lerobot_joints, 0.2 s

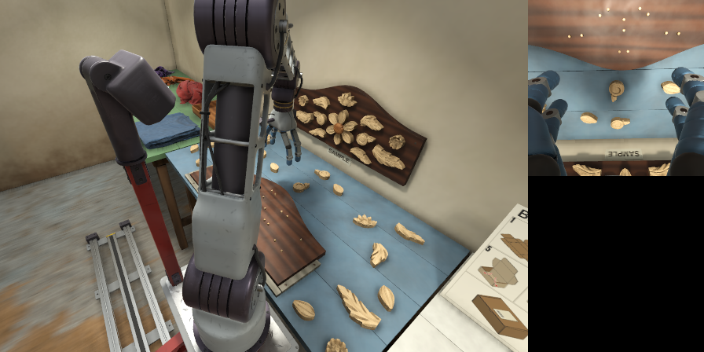R joints -39 14 105 0 60 -51, 681 312 226, 0 0 -100, 0 100 0, 120, tips 18 -68 147, 18 68 147, -18 68 147, -18 -68 147. Torso joints 348. Base. Camera 204 -249 669, 47 64 -60, 81 -58 1
{"j1.pos": -39.5, "j2.pos": 14.4, "j3.pos": 105.4, "j4.pos": 0.0, "j5.pos": 60.2, "j6.pos": -50.5, "grip.pos": 95, "thumb_x.pos": 18.4, "thumb_y.pos": -68.1, "thumb_z.pos": 146.9, "index_x.pos": 18.4, "index_y.pos": 67.9, "index_z.pos": 147.1, "middle_x.pos": -18.4, "middle_y.pos": 67.9, "middle_z.pos": 147.1, "ring_x.pos": -18.4, "ring_y.pos": -67.9, "ring_z.pos": 147.1, "t1.pos": 348.4, "forward.pos": 0.0, "left.pos": 0.0, "turn_left.pos": 0.0}

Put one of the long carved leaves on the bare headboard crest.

{"j1.pos": -39.7, "j2.pos": 15.2, "j3.pos": 106.1, "j4.pos": 0.0, "j5.pos": 58.7, "j6.pos": -50.8, "grip.pos": 81, "thumb_x.pos": 18.4, "thumb_y.pos": -59.1, "thumb_z.pos": 146.9, "index_x.pos": 18.4, "index_y.pos": 57.9, "index_z.pos": 147.0, "middle_x.pos": -18.4, "middle_y.pos": 57.9, "middle_z.pos": 147.0, "ring_x.pos": -18.4, "ring_y.pos": -57.9, "ring_z.pos": 147.0, "t1.pos": 348.3, "forward.pos": 0.0, "left.pos": 0.0, "turn_left.pos": 0.0}
